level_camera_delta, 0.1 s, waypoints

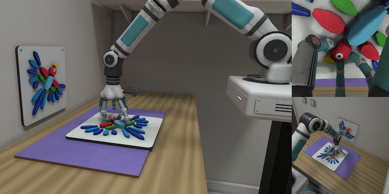R -131 310 904, 0 100 0, -92 0 -38, 37, tips 0 -26 147, 109 -35 131, 16 21 147, -16 22 147, -109 -35 133. Base. Camera 350, 1 23 97, 100 -5 0

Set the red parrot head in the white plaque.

R500496500500500500501t500500500i502499498m500500500r500499500l497499497 B500500500
